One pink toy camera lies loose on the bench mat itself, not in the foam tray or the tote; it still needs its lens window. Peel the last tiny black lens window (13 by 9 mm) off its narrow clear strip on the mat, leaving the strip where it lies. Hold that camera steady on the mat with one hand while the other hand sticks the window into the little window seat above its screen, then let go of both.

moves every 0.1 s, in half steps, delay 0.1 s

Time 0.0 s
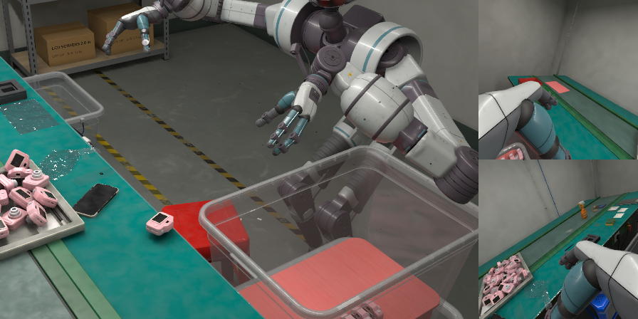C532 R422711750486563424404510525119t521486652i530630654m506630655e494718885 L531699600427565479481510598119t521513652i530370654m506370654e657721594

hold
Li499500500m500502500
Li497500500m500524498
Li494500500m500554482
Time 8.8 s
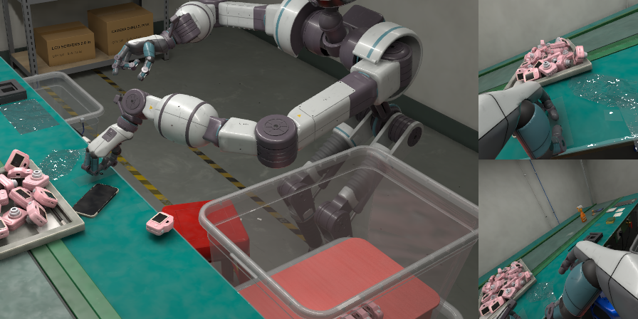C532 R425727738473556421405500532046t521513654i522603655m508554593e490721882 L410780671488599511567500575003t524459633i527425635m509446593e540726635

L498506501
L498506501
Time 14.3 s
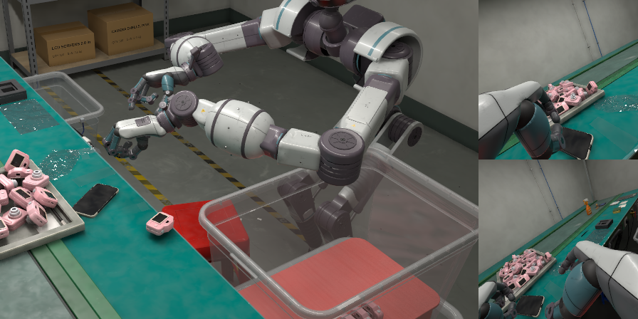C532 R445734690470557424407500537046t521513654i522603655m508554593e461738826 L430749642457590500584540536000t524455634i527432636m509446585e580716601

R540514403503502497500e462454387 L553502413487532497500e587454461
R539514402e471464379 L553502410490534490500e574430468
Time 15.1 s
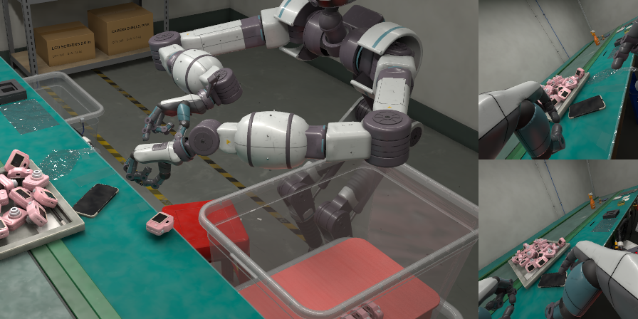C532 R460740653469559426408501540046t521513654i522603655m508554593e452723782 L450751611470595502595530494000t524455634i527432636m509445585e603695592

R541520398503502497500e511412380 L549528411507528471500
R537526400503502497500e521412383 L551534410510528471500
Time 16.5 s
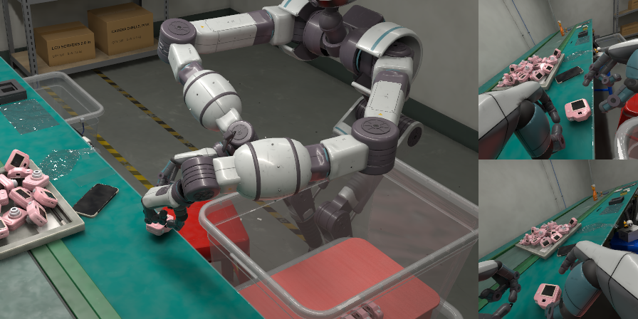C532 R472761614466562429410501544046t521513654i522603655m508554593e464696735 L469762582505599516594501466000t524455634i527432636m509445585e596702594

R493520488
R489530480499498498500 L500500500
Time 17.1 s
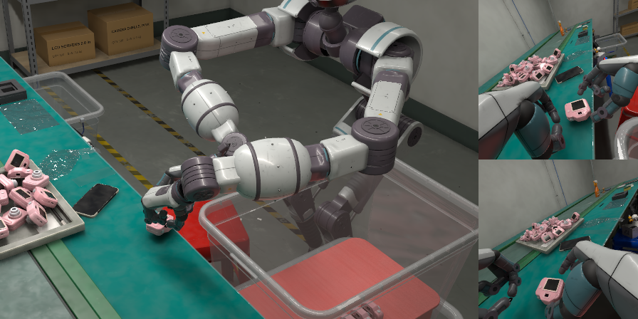C532 R468769609467562428410502543046t521513654i522603655m508554593e466701732 L469762582505599516594501466000t524455634i527432636m509446585e596702594

R488526479
R491518486
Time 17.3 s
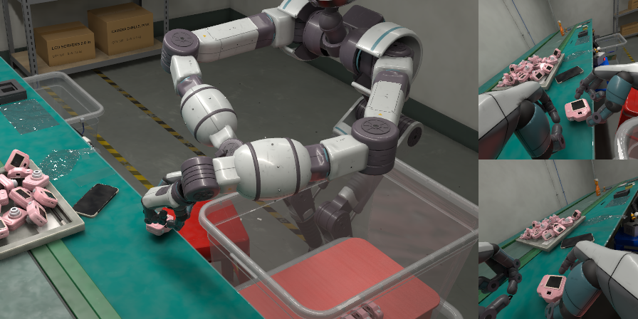C532 R467772606467562428410502543046t521513654i522603655m508554593e467703730 L469762582505599516594501466000t524455634i527432636m509446585e596702594

R492512491
hold
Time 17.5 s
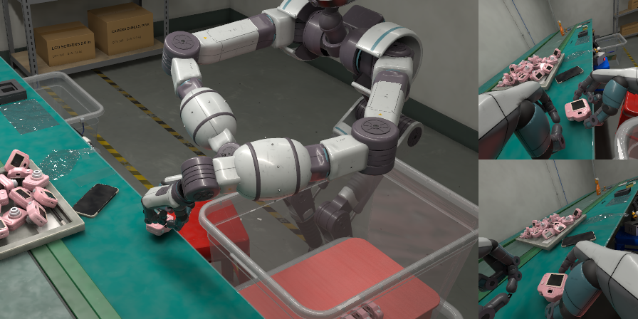C532 R466774605467562428410502543046t521513654i522603655m508554593e468705729 L469762582505599516594501466000t524455634i527432636m509446585e596702594

hold
hold
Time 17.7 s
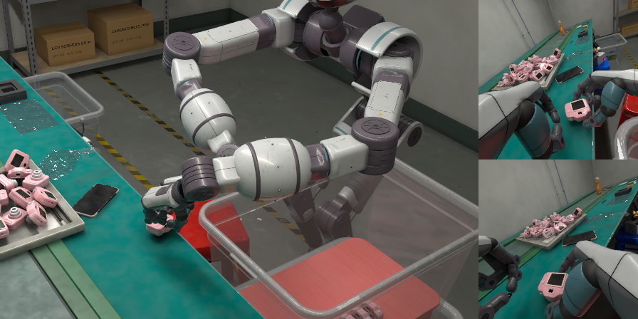C532 R466774604467562428410502543046t521513654i522603655m508554593e468705729 L469762582505599516594501466000t524455634i527432636m509446585e596702594

R500500500
hold
R502500499t500503500i500496500
R500500497500502503500t500507500i500493500
R502500496t500510500i500490500
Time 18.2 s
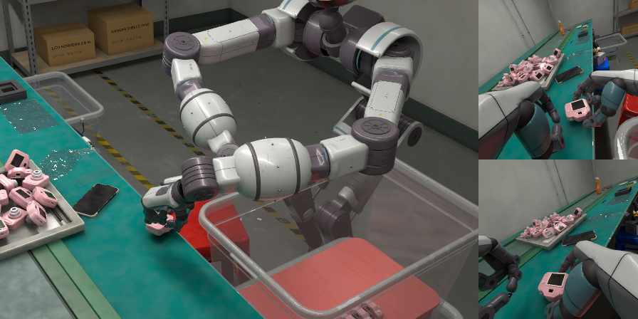C532 R466774604467562428410502543045t521513654i522603655m508554593e468705729 L469762582505599516594501466000t524455634i527432636m509446585e596702594

Rt500504500i500495500
R500500500t500503500i499500500
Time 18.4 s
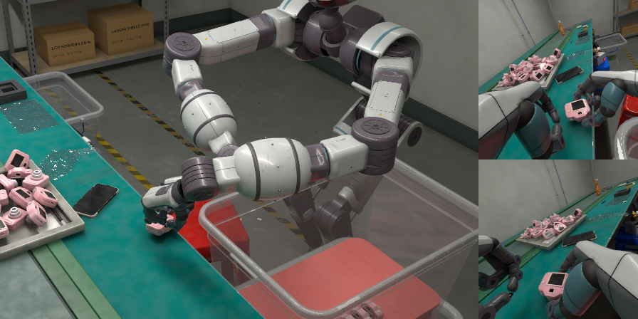C532 R466774604466561428410501544037t522519654i522597655m508554593e469705728 L469762582505599516594501466000t524455634i527432636m509446585e596702594

Rt500501500i500497500
Rt500505499i501493499m500500497
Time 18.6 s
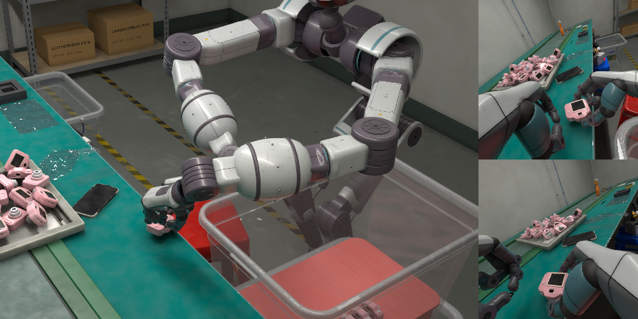C532 R466774604466561428410501544035t521520654i521596655m508554593e469705728 L469762582505599516594501466000t524455634i527432636m509446585e596702594

Rt501509499i502488499m500499496
Rm500500496
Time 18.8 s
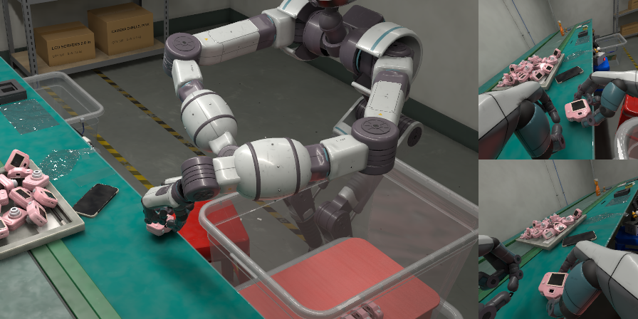C532 R466774604466561428410501544035t521520654i521595655m508554592e469705728 L469762582505599516594501466000t524455634i527432636m509446585e596702594

Rt501511499i501489499m500500496
Rm500500496
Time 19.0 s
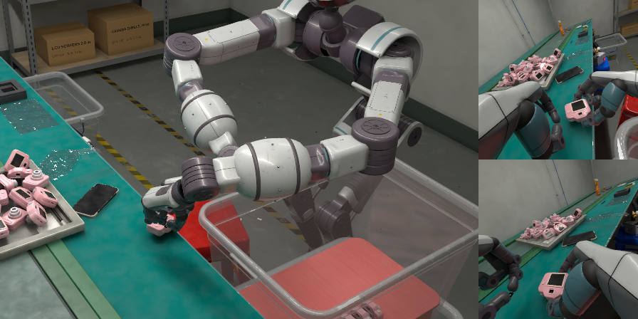C532 R466774604466561428410501544033t522520653i522594655m508554589e469705728 L469762582505599516594501466000t524455634i527432636m509446585e596702594

Rm500500496
Rm500500496
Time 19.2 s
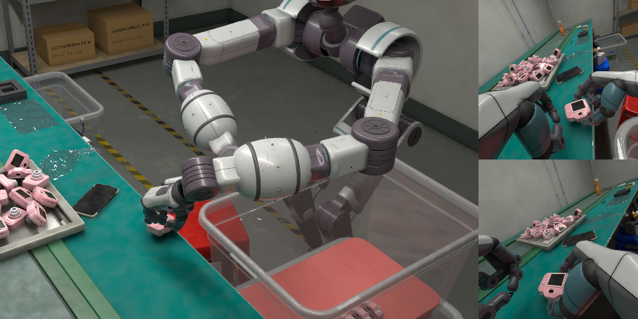C532 R466774604466561428410501544033t522520653i522594655m508554587e469705728 L469762582505599516594501466000t524455634i527432636m509446585e596702594

L500500503
R498500501497500497500m500500496 L497504513
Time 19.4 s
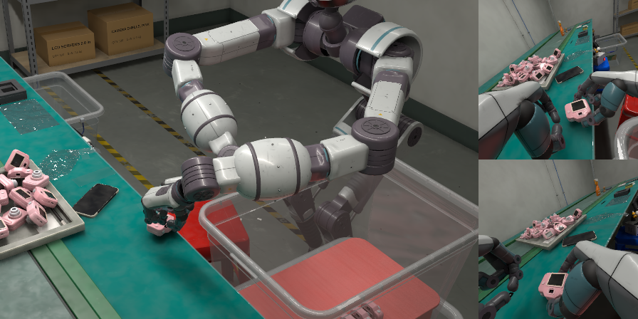C532 R466774604466561428410501544033t522520653i521594655m508554584e469705728 L469762582505599516594501466000t524455634i527432636m509446585e596702594

R498500501495500497500 L496508524500502500500
R498500504493500495500 L493514536
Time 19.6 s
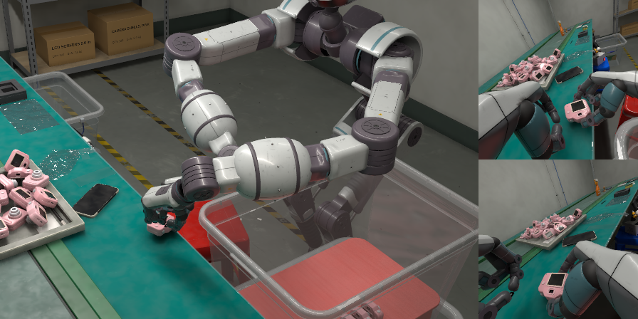C532 R466774604466561428410502544033t522520653i521594655m508554582e468705728 L468762583505599516594501466000t524455634i527432636m509446585e596702594

Rm500501498 L491514543500504500500
R498502501497500500500 L491514543500504500500
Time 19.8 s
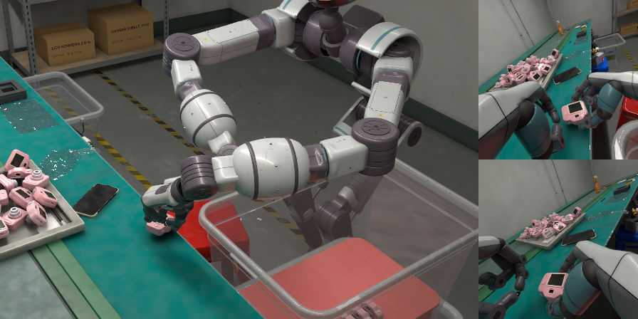C532 R466774604467560427410504544033t522520653i521594655m508554580e468706729 L468763586505599516594501465000t524455634i527432636m509446585e596703594

L492510535500504500500
R500504500 L495508525
